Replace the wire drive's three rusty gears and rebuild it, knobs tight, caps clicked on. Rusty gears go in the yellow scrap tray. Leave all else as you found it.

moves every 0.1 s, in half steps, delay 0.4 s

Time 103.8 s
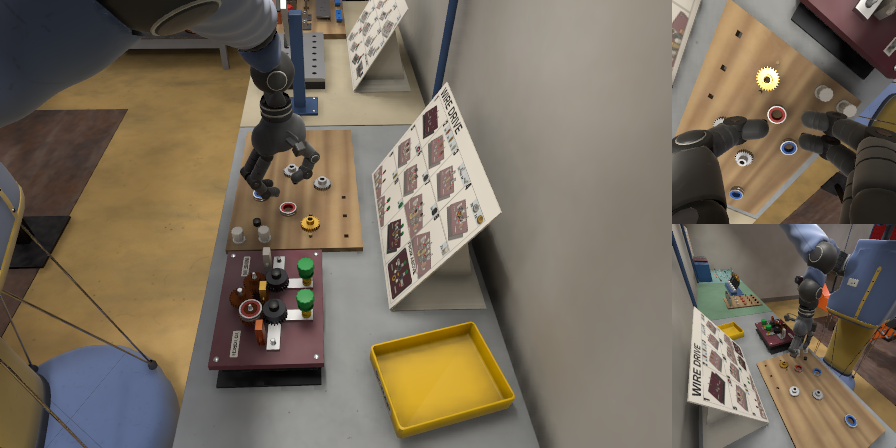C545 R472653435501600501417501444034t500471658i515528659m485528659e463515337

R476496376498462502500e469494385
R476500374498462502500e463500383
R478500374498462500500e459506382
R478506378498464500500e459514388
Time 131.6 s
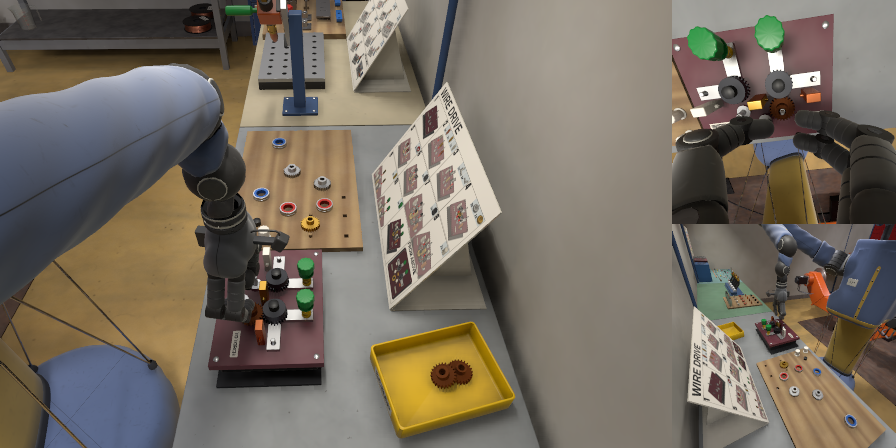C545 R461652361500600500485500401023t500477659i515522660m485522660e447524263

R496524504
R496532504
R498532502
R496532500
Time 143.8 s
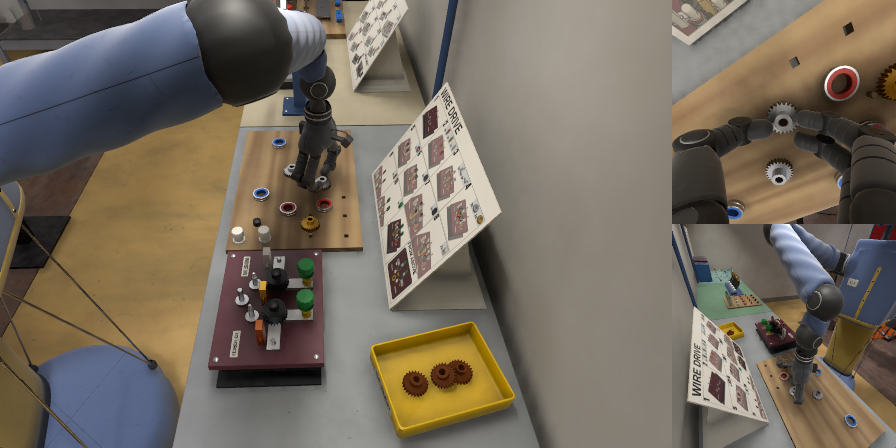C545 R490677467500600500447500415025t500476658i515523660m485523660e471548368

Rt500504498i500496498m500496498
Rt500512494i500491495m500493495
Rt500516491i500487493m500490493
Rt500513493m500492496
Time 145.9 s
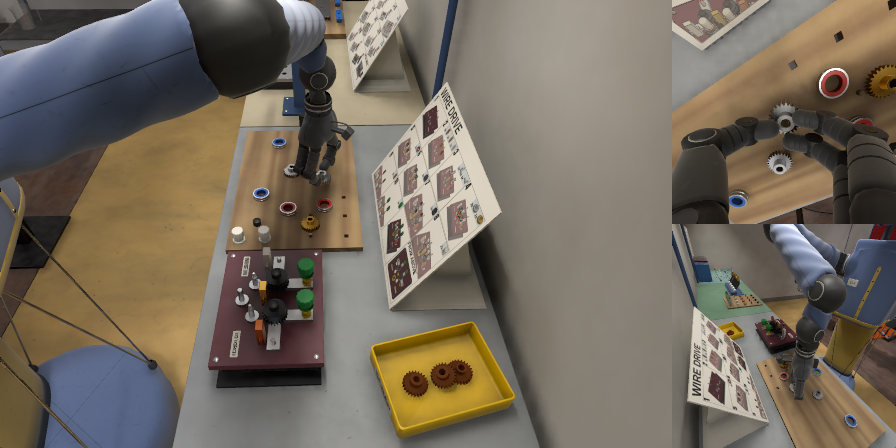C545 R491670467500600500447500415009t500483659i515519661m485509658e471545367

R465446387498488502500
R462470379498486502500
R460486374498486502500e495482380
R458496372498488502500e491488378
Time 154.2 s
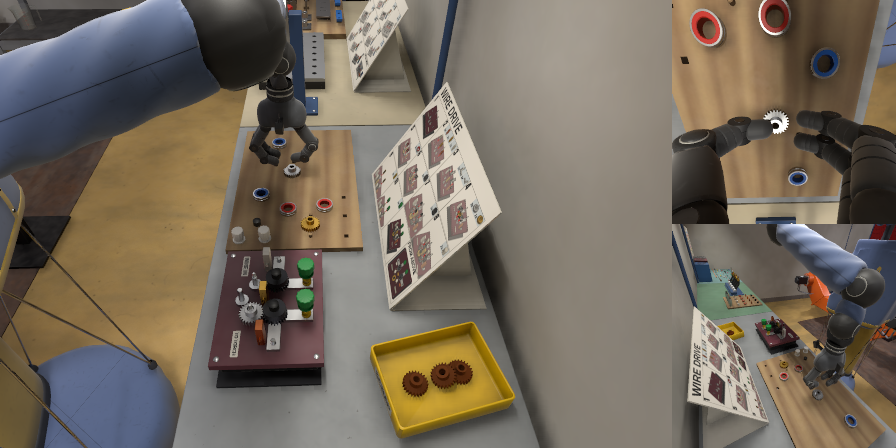C545 R469668475499600500400499505026t500475658i515523660m485523660e469546372

hold
hold
R498498500
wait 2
R505496506
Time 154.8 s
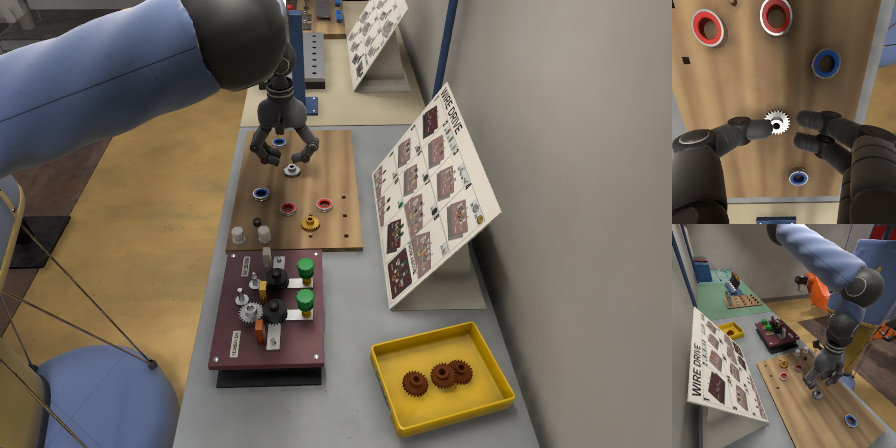C545 R470668475500600500400500505026t500475658i515523660m485523660e469546372

R509492509500502500500
R509494509
R507496507500502498500
hold
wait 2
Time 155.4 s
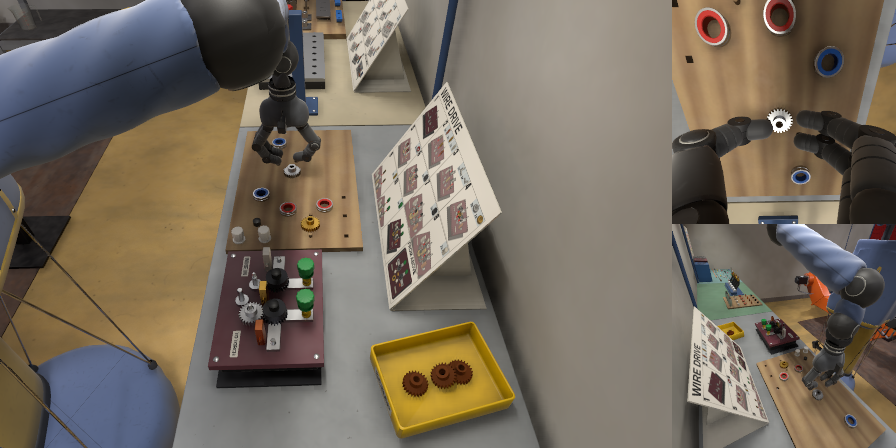C545 R471667476500600500400500505026t500475658i515523660m485523660e469546372

hold
hold
R496498502
hold
hold
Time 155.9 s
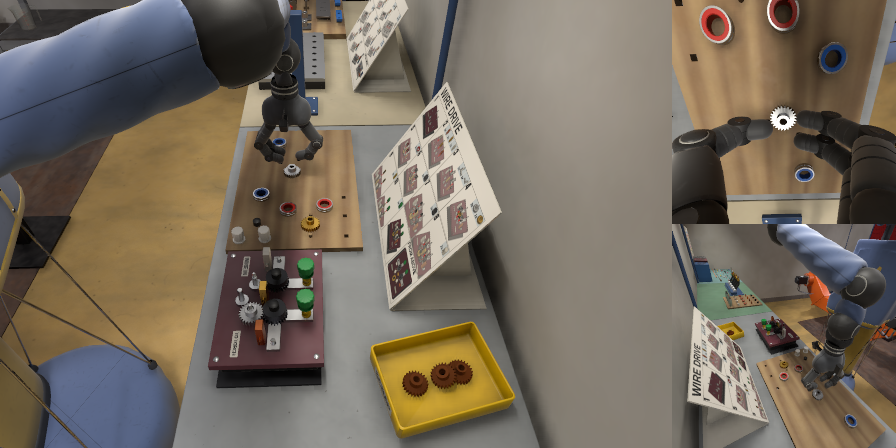C545 R472667476500600500400500506026t500475658i515523660m485523660e469546373

hold
R496514502
R496530502
R498540502
R498540502
R496528502
R496512502t500505500i500496500m500496500
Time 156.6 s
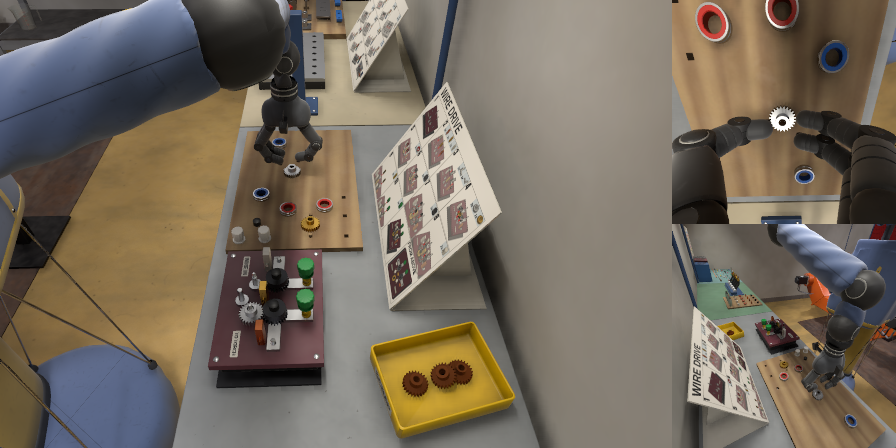C545 R472669477500600500400500506026t500475658i515523660m485523660e469547374

R498504500i500495500m500490500
Ri500495500m500495500
Rt500498500i500495500m500495500
Ri500495500m500501500
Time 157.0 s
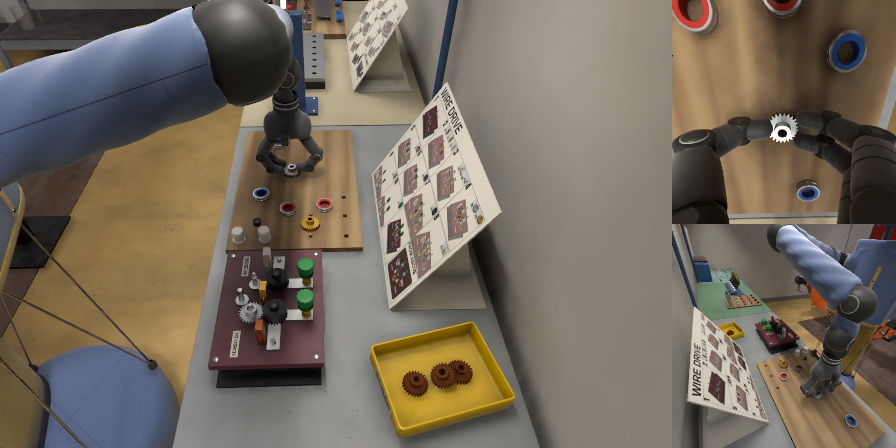C545 R472677477500600500400500506025t500475658i515523660m485523660e470552375

Rt500501499i500498499m500498499
Rt500509496i500495496m500493496
Rt500515493i500491494m500488494
Rt500514492i500491495m500487493
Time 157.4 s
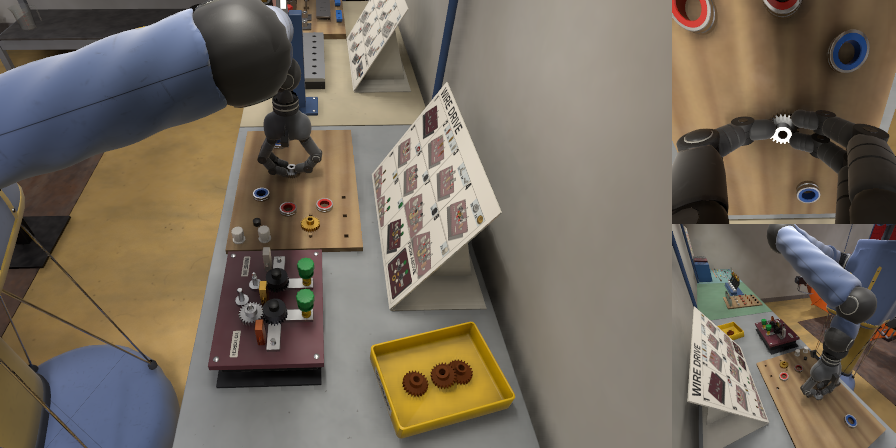C545 R472677477500600500400500506017t500478658i515517660m485517660e470553375

Rt500512494i500495498m500487494
Rt500507497i500501502m500488496
R498500502t500505498i500504503m500490496
Rm500490496
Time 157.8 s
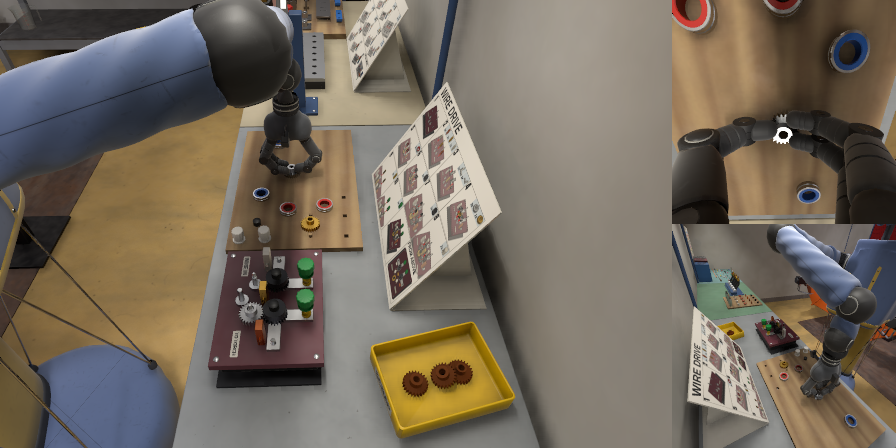C545 R472677477500600500400500506010t500481657i515509655m485518660e470553375

hold
Rt500506497i500500501
Rt500507497i500499500m500489495
Rt500508496i500498499m500488495
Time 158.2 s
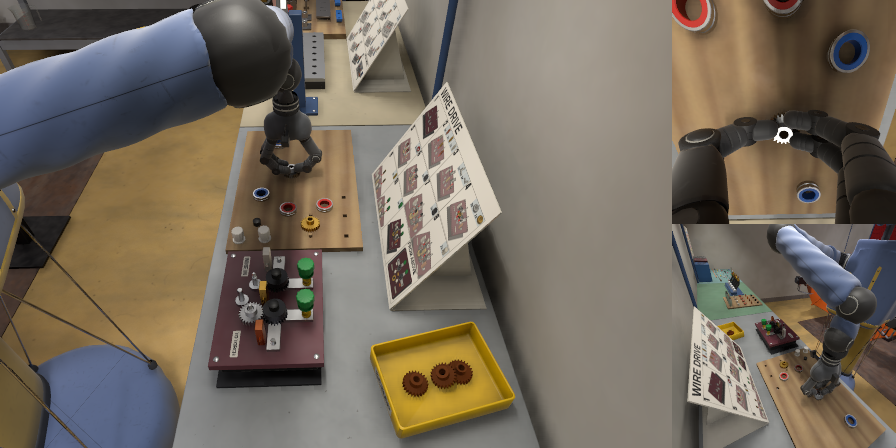C545 R472677477500600500400500506009t500482658i515509657m485518660e470553375

R498498500t500509495i500497498m500486494
R496484500
R496466500i500498500e494478503
R498448502500504500500t500507497i500501501m500488495e494468497
R498432498500508500500
R494412485500520500500i500501501
R492398465500532500500m500488494e495442456
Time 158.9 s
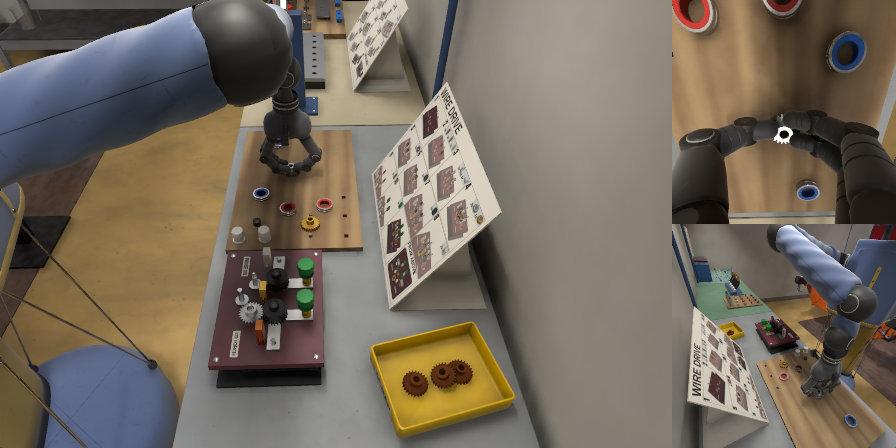C545 R472675477500600500400500506008t500482658i515507656m485518661e470552375

R488404429500540502500e492422430
R485422399498544502500e495428404
R482448377498546502500e494436388
R481474369498546502500t500506497m500489495e499460379
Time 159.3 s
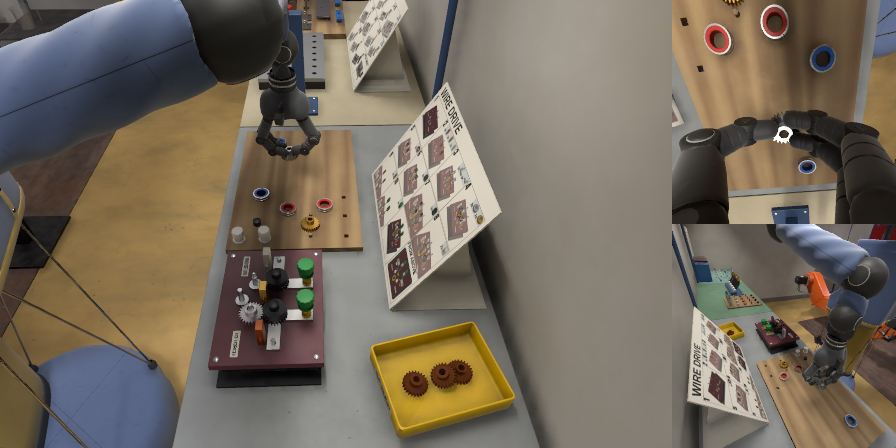C545 R472659474501600501402500518009t500482658i515508657m485517661e469543371

R481488365498544502500i500501500e504490371
R481496363498544502500e500498369
R479500363498544502500e484476375
R479498363498546502500e476476378
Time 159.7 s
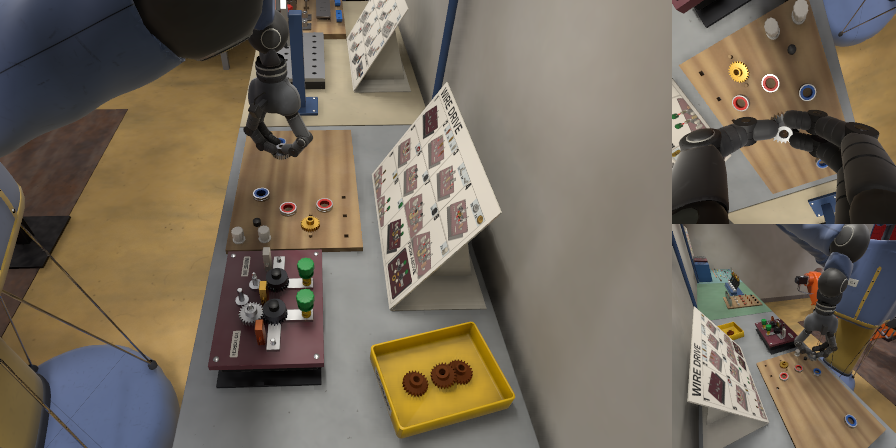C545 R469645451501600501413500549009t500482658i515508657m485517661e468527350

R477496364498546502500e478498370
R479500363498544502500e477516364
R481506363498544502500e471522366
R482514371498542502500e468528375
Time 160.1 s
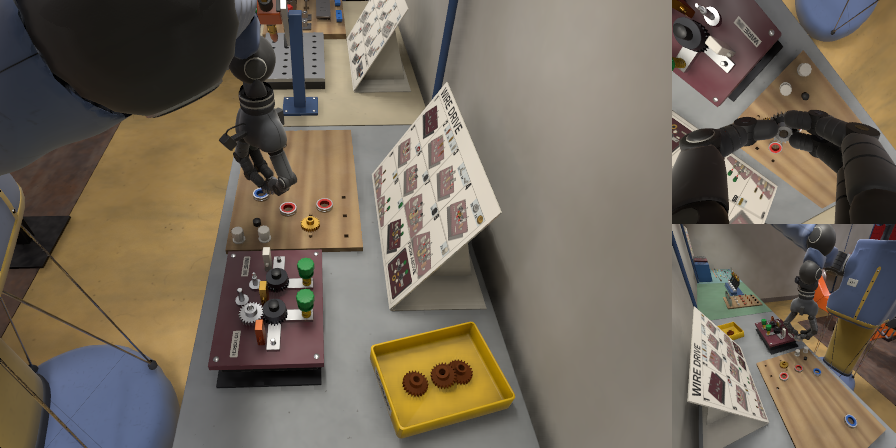C545 R465644421501600501434500575009t500482658i515509657m485517661e466522321

R483526403498536500500
R487536441496526500500
R493530475496516500500
R499516492498508500500
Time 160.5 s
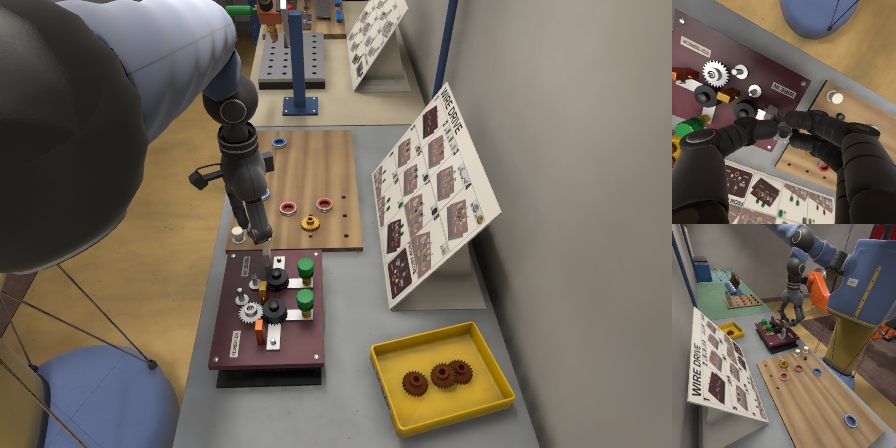C545 R462645391500600501463499593009t500481658i515509657m485517661e461523291

hold
R496500498
R496498500
hold
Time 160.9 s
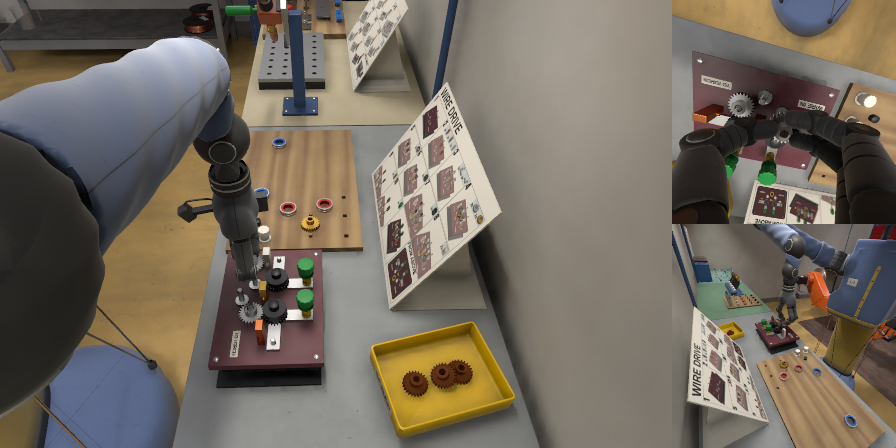C545 R460652380500600500479500598009t500481659i515509657m485517661e458529278

hold
R498508500
R498518498
R498526498
R498528500
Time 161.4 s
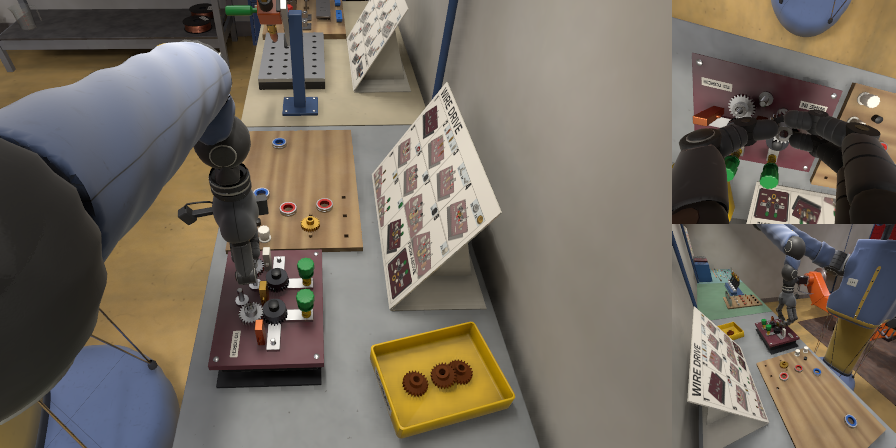C545 R460653379500600500480500598009t500481659i515509657m485517661e458530278

R496528500m500488494e506518501
R496526500e506516501
R498518500e504514498
R498508500
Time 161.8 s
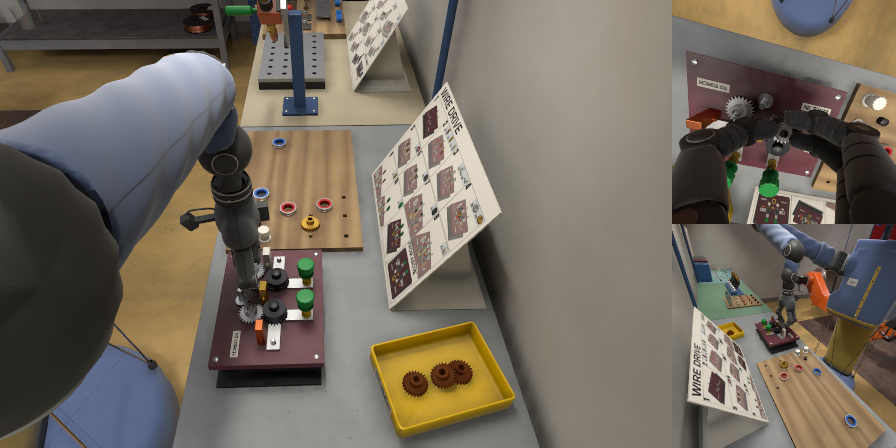C545 R460657379500600500480500598009t500481659i515509657m485517661e460533278

R498502500
hold
Ri500499500
hold
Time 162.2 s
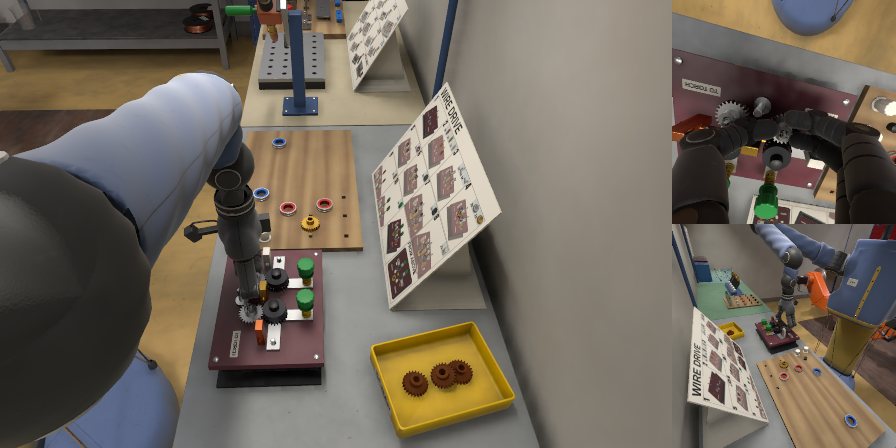C545 R460663379500600500480500598009t500481659i515509657m485517661e461536279

Rt500505498m500491496
Rt500502499i500501500m500497499
R496500502t500499500m500501500
Rt500498500i500503500m500502500
Rt500496500i500504500m500503500
Rt500496500i500505500m500504500
Rt500495500i500509501m500505499
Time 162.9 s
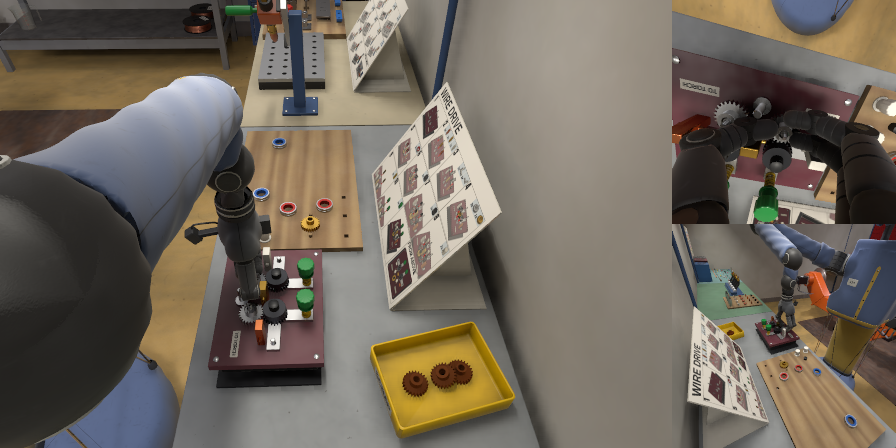C545 R460663379500600500480500598010t500481659i515509657m485518661e461536279

Rt500499500i500508502
Ri500506502m500501499
Rm500499500
Ri500502501m500498500
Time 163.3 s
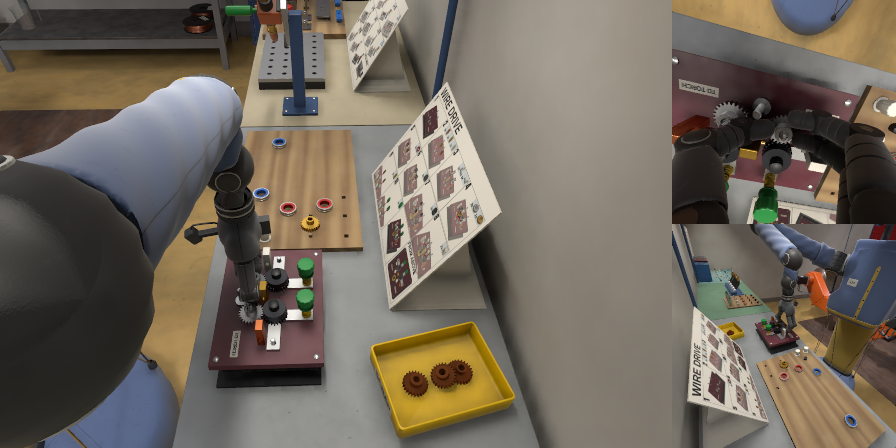C545 R460664379500600500480500598018t500477659i515514657m485521661e461536279

hold
R498492502
R498478502
R498460502500498500500t500501500
R501436508500484500500
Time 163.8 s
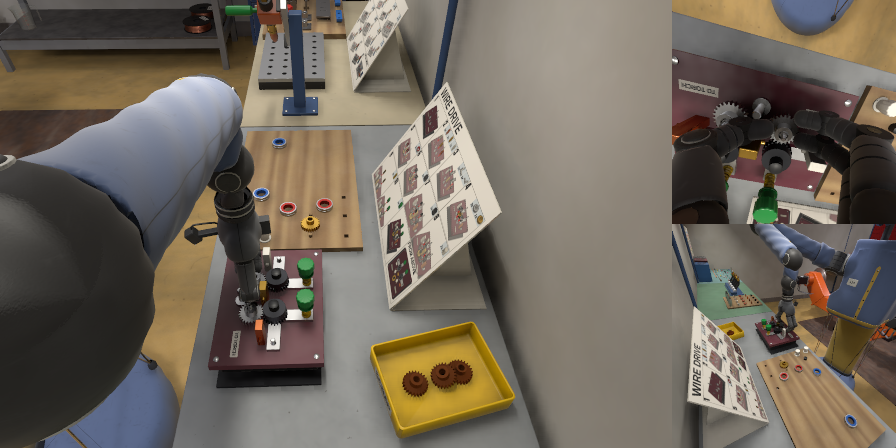C545 R460664379500600500480500598023t500476659i515521660m485523660e461536279

R507420523500468500500e485454508
R523430560500446500500e499450548
R539452594498428500500e518460587
R549476615498418500500e528474612
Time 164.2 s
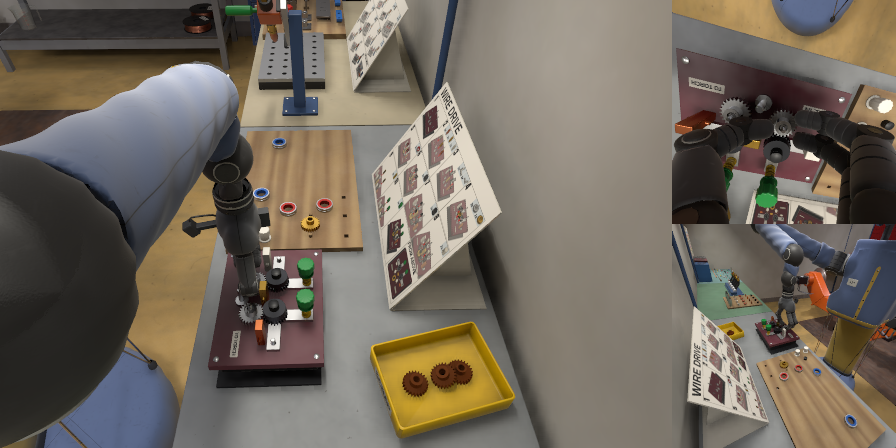C545 R460658379500600500477500597023t500477659i515522660m485522660e460534278

R552492623500414500500e529484618
R552504623502414500500e527494620
R551518619502414498500e523502620
R546548608502414498500e523518614
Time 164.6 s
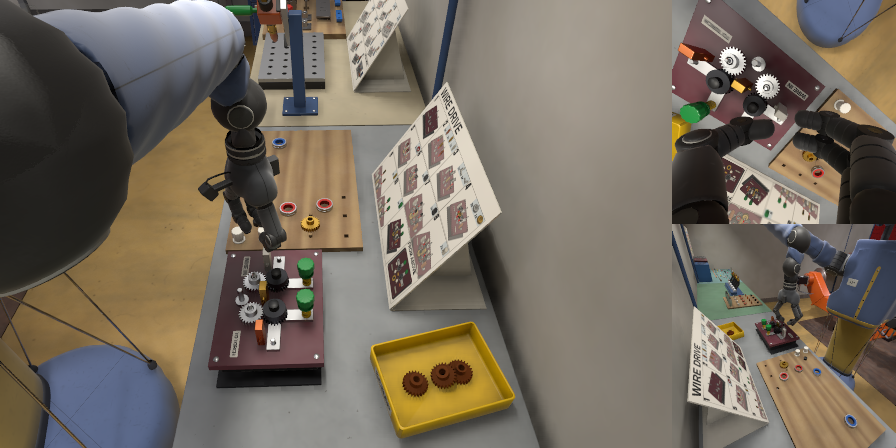C545 R467645394500600500437500578022t500477659i515522660m485522660e460524289

R536576589502416498500e523534602
R525584558504426498500e520540570
R511578529504442498500
R503552508504464498500
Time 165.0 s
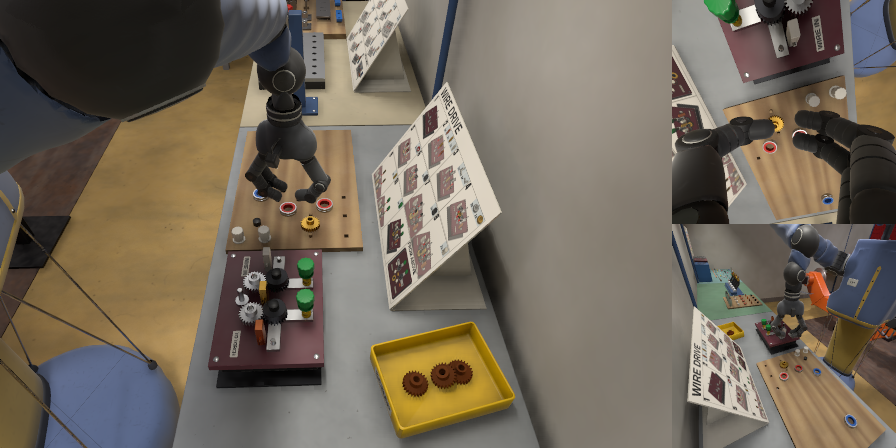C545 R478648421499600499402499522022t500477659i515522660m485522660e465521318

R498528500502482498500
hold
R498502500502498498500
hold
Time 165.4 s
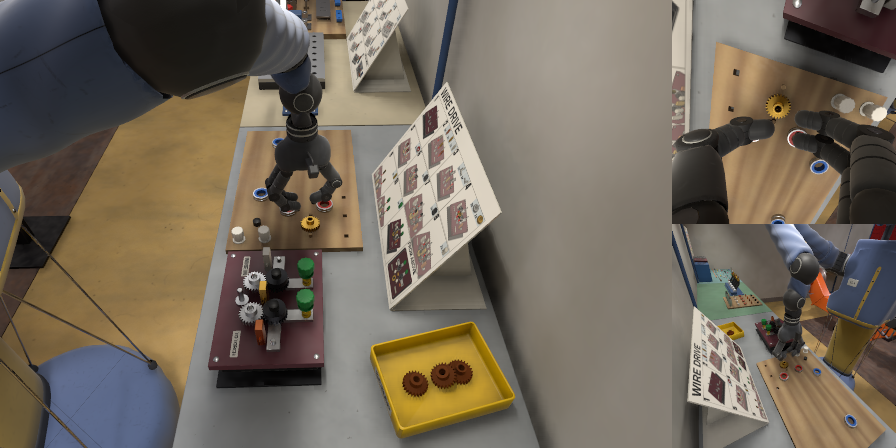C545 R483666432499600499404499472022t500477659i515522660m485522660e469528336

hold
R502512504
R507526507
R507536505
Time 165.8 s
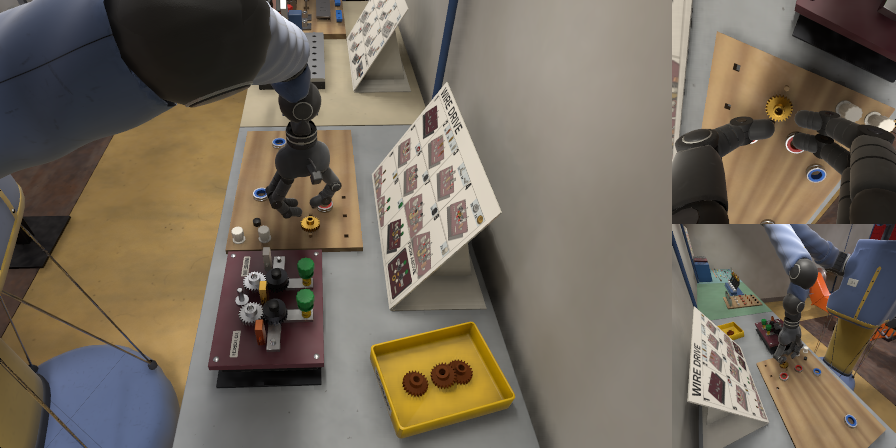C545 R483668432500600500406500466022t500477659i515522660m485522660e470529336

R502536504
R500526502
R498512502t500504500i500496500m500495500
R498502502i500495500
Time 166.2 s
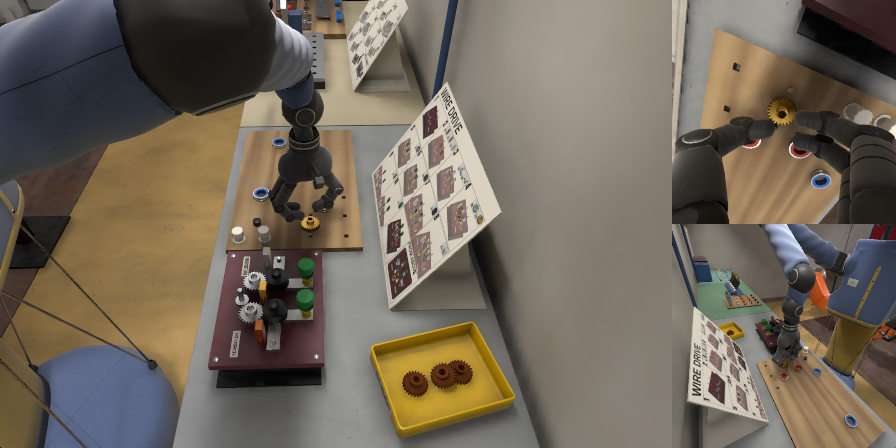C545 R484672433500600500406500466022t500477659i515522660m485522660e471532337

Rt500504500m500495500
Rt500503500i500495500m500495500
Rt500503500i500501500m500495500
Rt500503500i500501500m500495500
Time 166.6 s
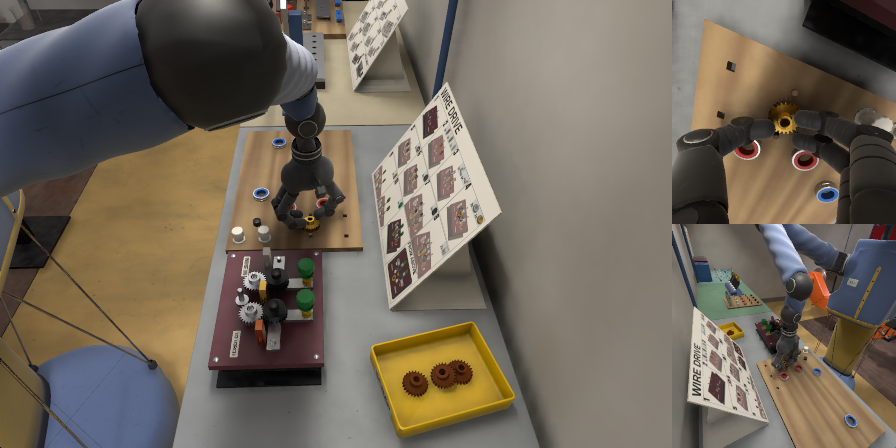C545 R485677433500600501406500466018t500479659i515520660m485520660e472536338

Rt500498500m500495500
R498498500m500495500
Rt500500499m500500499
Rt500506497i500496498m500498497
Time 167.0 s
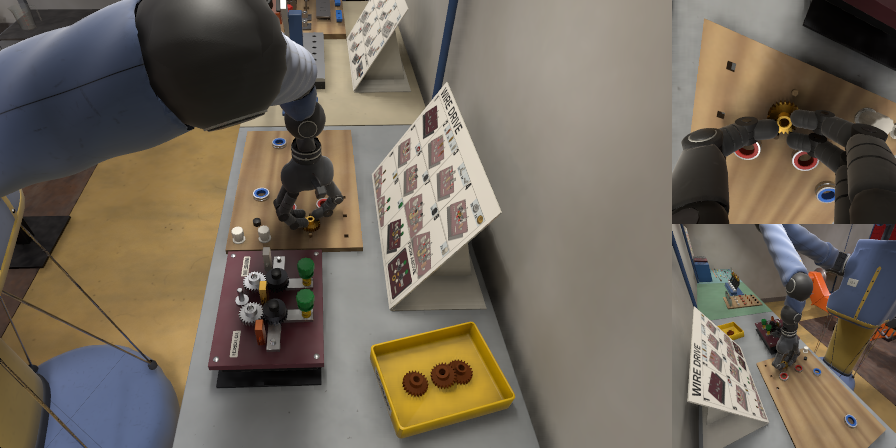C545 R485677433500600501406500467010t500483659i515517660m485514660e472536338

Rt500511495i500492496m500495496
Rt500512494i500490495m500492496
hold
Rt500507496i500491496m500498500
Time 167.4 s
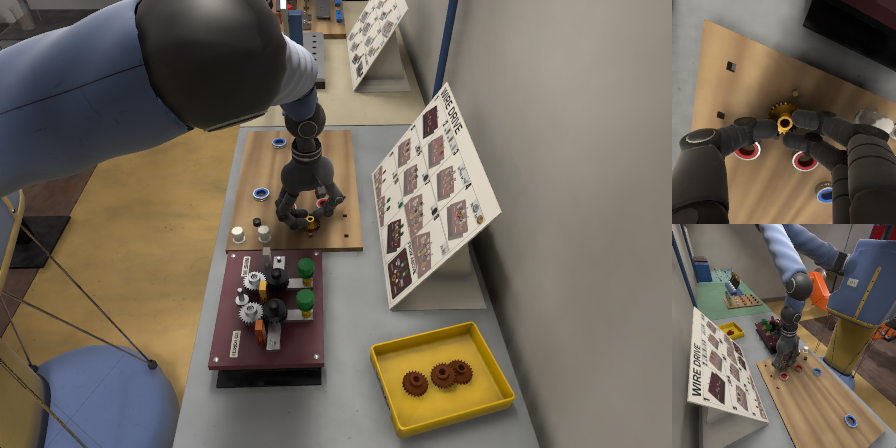C545 R485677433500600501406500467009t500482658i515518660m485510660e472536338

Rt500503498i500493497m500503502
hold
R498500502
Rt500504498i500492497
